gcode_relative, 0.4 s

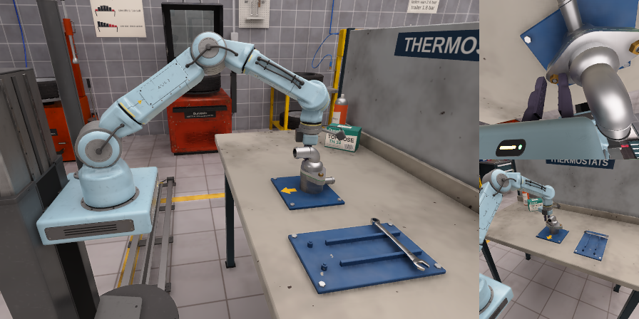R 678 -47 95, 0 0 -100, -25 -97 0, 20. Base. Camera 312 -816 440, 17 90 -39, 98 -19 0

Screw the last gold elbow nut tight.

G91 G1 X7.3 Y-0.6 Z0.7 A-0.1 B-0.4 C49.6 S20.2
